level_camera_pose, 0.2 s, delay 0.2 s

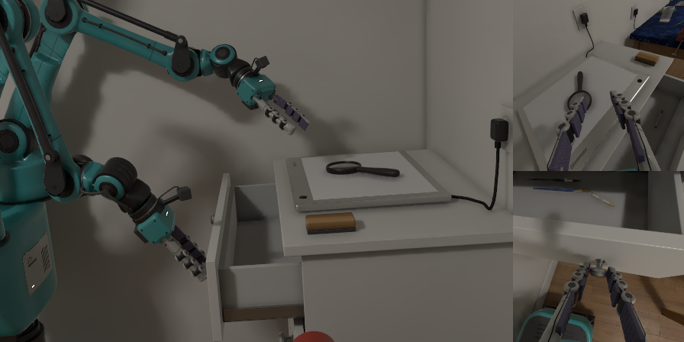R -152 507 1207, 56 82 15, 1 18 -98, 33. L 72 267 1448, 63 57 -53, -64 0 -77, 47. Camera 567, -2 25 97, 100 7 0
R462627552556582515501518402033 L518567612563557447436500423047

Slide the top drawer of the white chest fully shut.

R482627552570570513500518402023
